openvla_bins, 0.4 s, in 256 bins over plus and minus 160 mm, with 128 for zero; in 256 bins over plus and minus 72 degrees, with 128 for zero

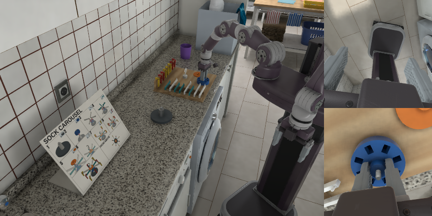R 292 -212 1845, 0 81 59, 60 -48 64, 25. L 463 152 959, 0 80 59, -60 -48 64, 94. Base. Camera 971, 0 -80 -59

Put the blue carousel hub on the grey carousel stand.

117 94 85 128 128 128 0 128 128 128 128 128 128 255 128 128 128
